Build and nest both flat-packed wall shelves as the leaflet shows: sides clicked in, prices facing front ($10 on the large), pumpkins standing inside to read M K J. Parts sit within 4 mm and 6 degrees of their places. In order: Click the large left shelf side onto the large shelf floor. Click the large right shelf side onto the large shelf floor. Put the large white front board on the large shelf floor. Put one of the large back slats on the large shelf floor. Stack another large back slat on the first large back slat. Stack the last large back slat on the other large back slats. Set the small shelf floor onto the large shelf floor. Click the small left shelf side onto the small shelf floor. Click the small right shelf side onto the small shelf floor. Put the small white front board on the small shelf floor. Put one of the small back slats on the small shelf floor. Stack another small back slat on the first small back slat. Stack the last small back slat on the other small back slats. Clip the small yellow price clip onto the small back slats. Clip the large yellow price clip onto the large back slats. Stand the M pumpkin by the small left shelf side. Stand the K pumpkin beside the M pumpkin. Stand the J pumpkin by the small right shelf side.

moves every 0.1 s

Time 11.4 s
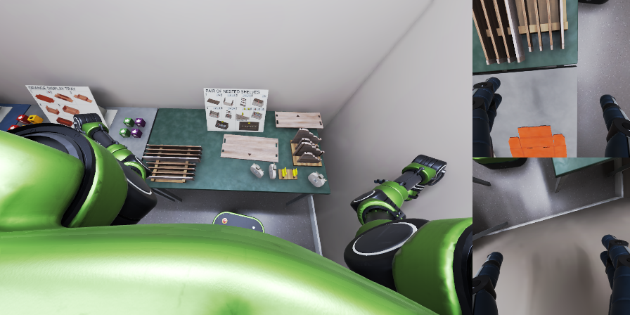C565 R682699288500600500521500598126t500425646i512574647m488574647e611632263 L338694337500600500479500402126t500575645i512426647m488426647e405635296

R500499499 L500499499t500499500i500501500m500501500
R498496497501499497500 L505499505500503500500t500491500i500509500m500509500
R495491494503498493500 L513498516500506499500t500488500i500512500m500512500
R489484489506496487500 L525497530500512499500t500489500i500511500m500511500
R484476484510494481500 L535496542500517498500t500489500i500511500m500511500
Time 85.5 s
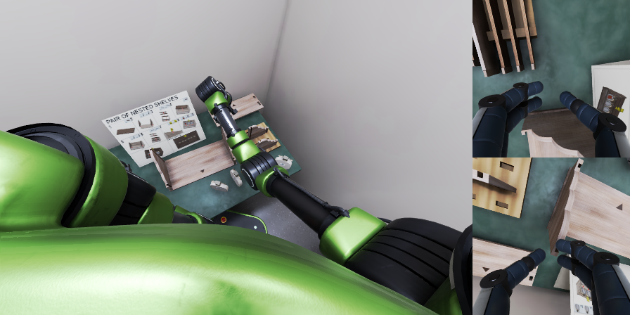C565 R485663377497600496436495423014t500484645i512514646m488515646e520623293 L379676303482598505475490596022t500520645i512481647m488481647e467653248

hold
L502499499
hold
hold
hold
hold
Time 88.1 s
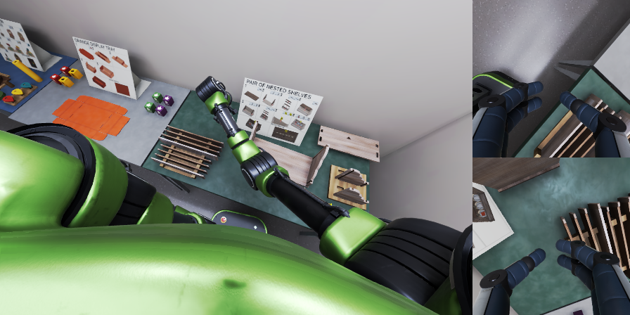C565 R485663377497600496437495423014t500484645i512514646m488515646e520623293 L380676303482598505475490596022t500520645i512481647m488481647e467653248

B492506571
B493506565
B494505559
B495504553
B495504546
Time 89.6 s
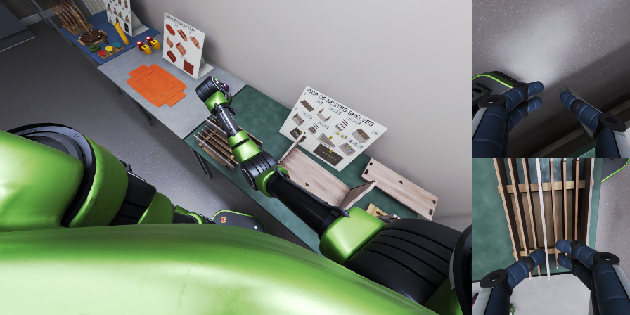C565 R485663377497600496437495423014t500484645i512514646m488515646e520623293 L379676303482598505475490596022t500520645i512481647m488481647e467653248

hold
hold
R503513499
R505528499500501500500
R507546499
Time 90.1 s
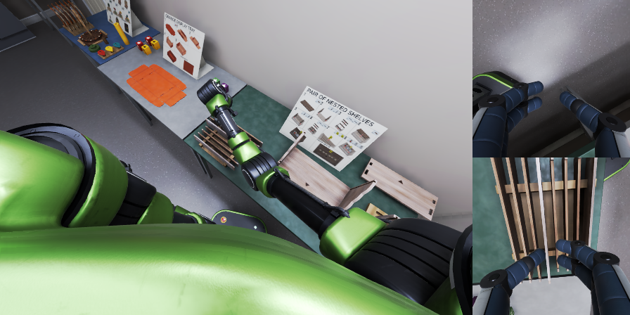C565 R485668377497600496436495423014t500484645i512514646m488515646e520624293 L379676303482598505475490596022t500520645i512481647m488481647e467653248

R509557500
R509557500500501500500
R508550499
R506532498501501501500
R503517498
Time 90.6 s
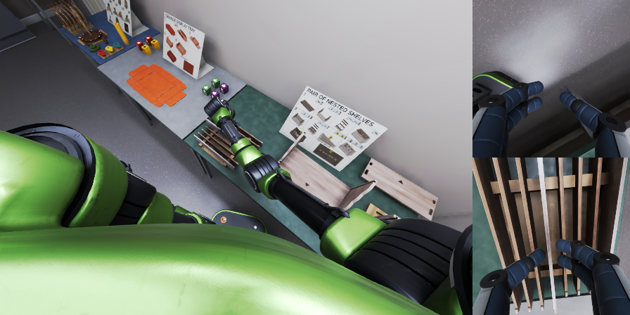C565 R488687377497600496435495424014t500484645i512514646m488515646e522626292 L379676303482598505475490596022t500520645i512481647m488481647e467653248

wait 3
R501499499
hold
hold
R502498499
hold
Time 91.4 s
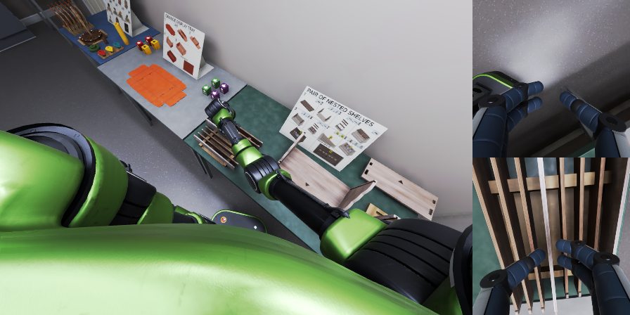C565 R488688377496600496435495424014t500484645i512514646m488515646e523627291 L379676303482598505475490596022t500520645i512481647m488481647e467653248

hold
R502499499
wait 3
R500508500500501499500
R499517500
R499522500
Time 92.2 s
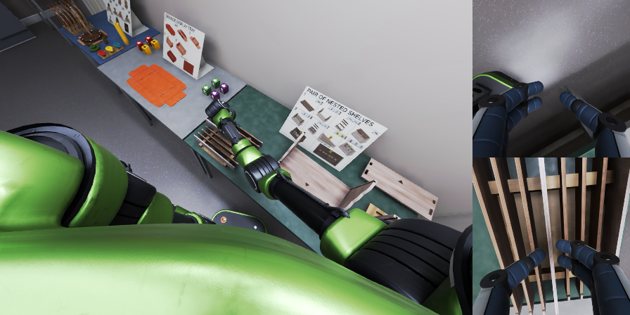C565 R488690378497600496435495424014t500484645i512514646m488515646e522626292 L379676303482598505475490596022t500520645i512481647m488481647e467653248

R499523500
R500521499
R500519499
R501513499
hold
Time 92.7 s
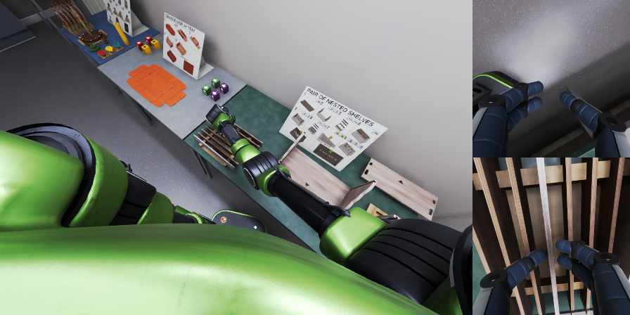C565 R488699378497600496435495424014t500484645i512514646m488515646e521624294 L379676303482598505475490596022t500520645i512481647m488481647e467653248

R501502499
Rt500504500i500497500m500496500
Ri500496500
Rt500504500m500496500
Rt500504500i500496500m500495500
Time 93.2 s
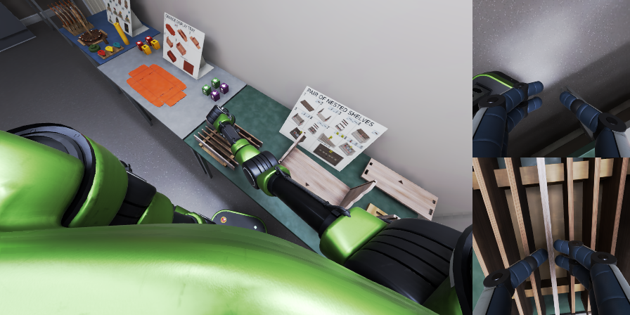C565 R488700378497600496435495424007t500488645i512511646m488511646e521623294 L379676303482598505475490596022t500520645i512481647m488481647e467653248

Rt500504500i500496500
Rt500499500i500496500m500499500
Rt500504498i500498499m500497498
Rt500512494i500492496m500491496
Rt500520490i500487494m500486494
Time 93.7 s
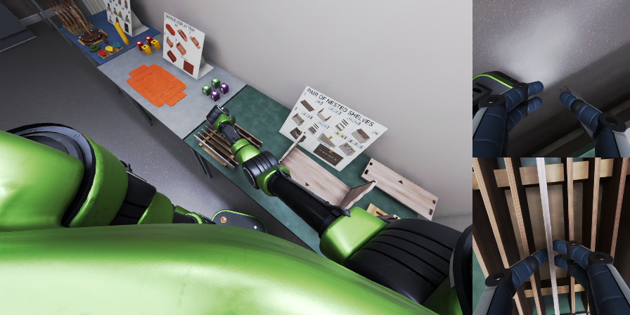C565 R488700378497600496435495424002t500490645i512509646m488509646e521623294 L379676303482598505475490596022t500520645i512481647m488481647e467653248

Rt500520489i500486493m500485493
Rt500519490m500484493
Ri500485493
Rt500518491
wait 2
R501487499
R502474498
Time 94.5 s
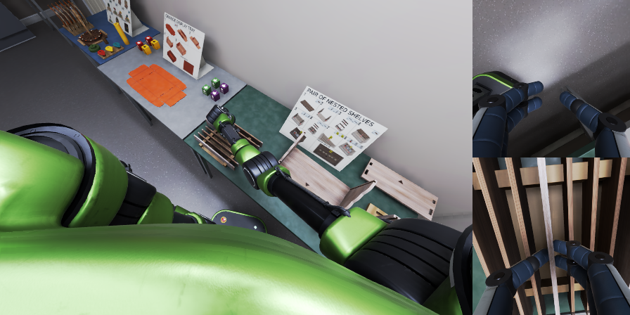C565 R488698378497600496435495424001t500491644i512509646m488509646e521624294 L379676303482598505475490596022t500520645i512481647m488481647e467653248

R506461495
R513455489
R528462478
R543473468
R555484460499501500500
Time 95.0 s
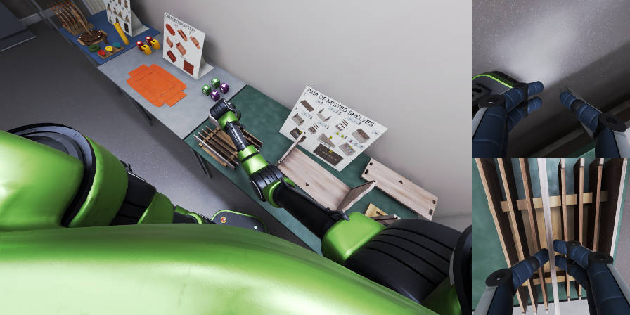C565 R497684371497600497435495424001t500491644i512509646m488509646e528633286 L380676303482598505475490596022t500520645i512481647m488481647e467653248

R560489457
R560491455499501500500
R560491455
R560491455
R560491455
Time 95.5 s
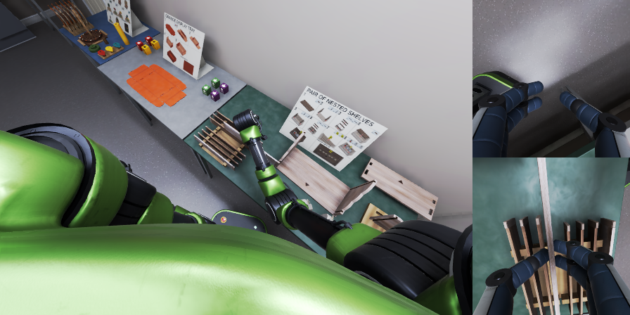C565 R521680354496600496434495425001t500491644i512509646m488509646e542647268 L379676303482598505475490596022t500520645i512481647m488481647e467653249

R561492455499501500500
R561492456
R561492456
R560491456
R559491455500501499500
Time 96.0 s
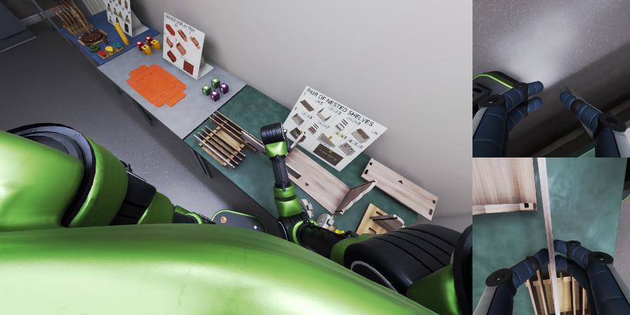C565 R545677337496600496433494426001t500491644i512509646m488509646e552654250 L379676303482598505475490596022t500520645i512481647m488481647e467653249

R559491455
R559492456
R559492456
R559491456499501500500
R559491456
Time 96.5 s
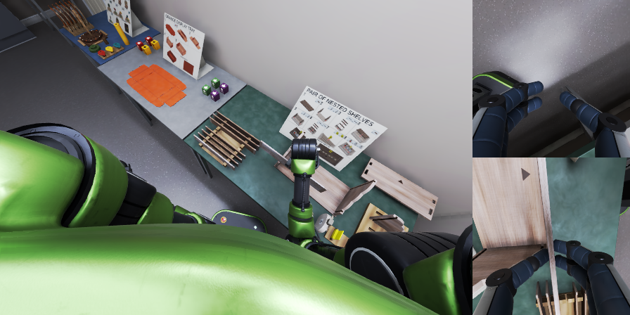C565 R569674320496600496432494426001t500491644i512509646m488509646e557656233 L379676303482598505475490596022t500520645i512481647m488481647e466653249

R559491456
R558493456
R554500459
R547510464
R532521475500501499500
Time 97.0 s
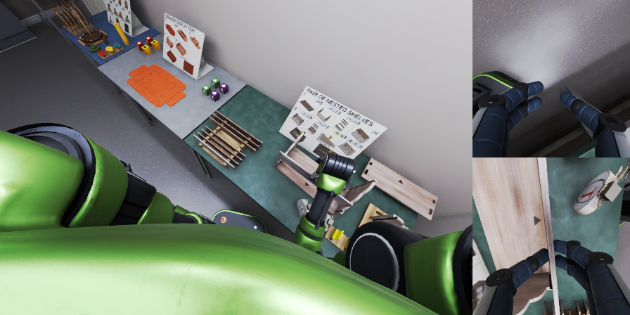C565 R590674304495600496432494427001t500491644i512509646m488509646e552655222 L379676303482598505475490596022t500520645i512481647m488481647e466653249

R517528486
R506523495
Rt500517492i500485492m500484492
hold
R500501499
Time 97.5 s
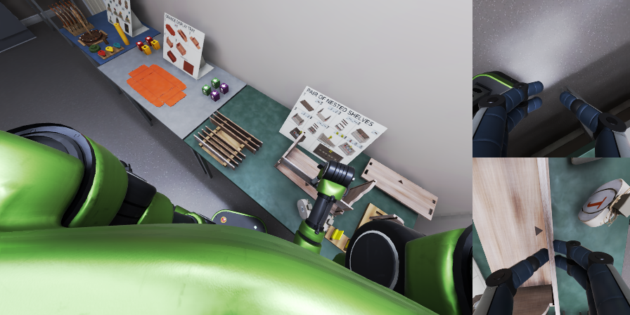C565 R593681302496600496432494427001t500490644i512509646m488509646e550654218 L379676303482598505475490596022t500520645i512481647m488481647e466653249

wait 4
R499500500
hold
hold
hold
R501503500499501502500
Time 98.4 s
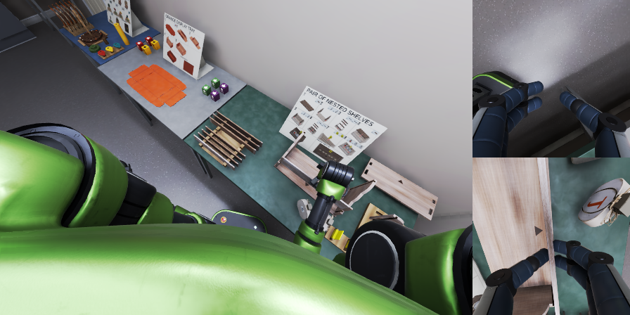C565 R593681302496600496432494427001t500490644i512509646m488509646e550654218 L379676303482598505475490596022t500520645i512481647m488481647e466653249

R502506501498503503500
R502506501498503503500
R501504501499502502500
hold
R500500499
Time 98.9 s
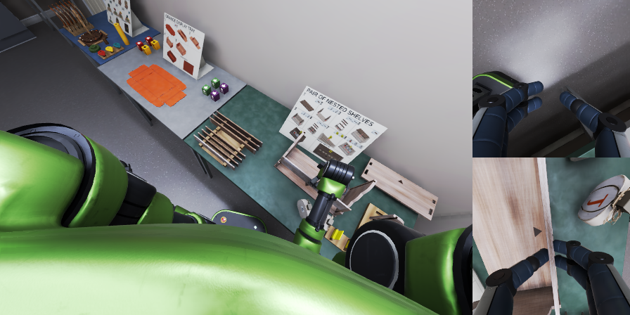C565 R593683302493600494430491429001t500490644i512509646m488509646e550654220 L379676303482598505475490596022t500520645i512481647m488481647e466653249

hold
hold
R500498499500498500500
R500498499500497500500
R500498499500498500500
R500500499500501500500
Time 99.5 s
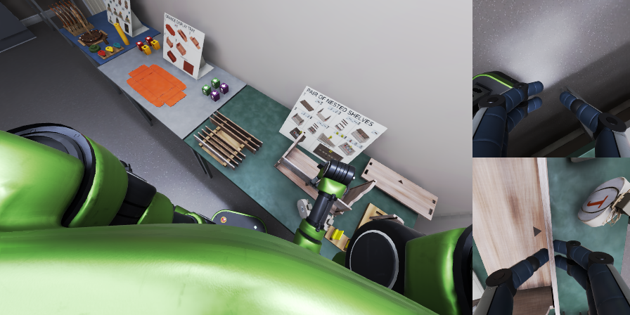C565 R593683302493600494431491428001t500490644i512509646m488509646e550654220 L379676303482598505475490596022t500520645i512481647m488481647e466653249

hold
hold
hold
hold
R499499500501499501500
R499498500501498501500
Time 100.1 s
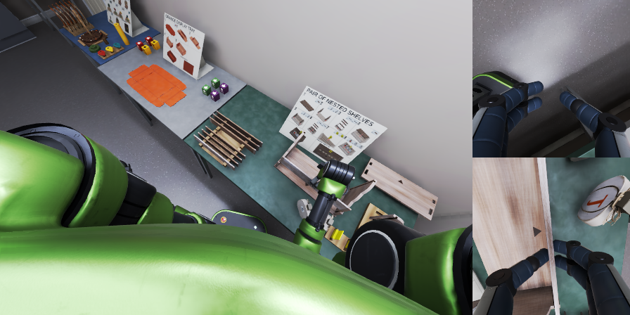C565 R593683302492600494431490429001t500490644i512509646m488509646e550654220 L379676303482598505475490596022t500520645i512481647m488481647e466653249

R499499500501499500500
R500500500500501500500
hold
hold
hold
R500498499500499500500
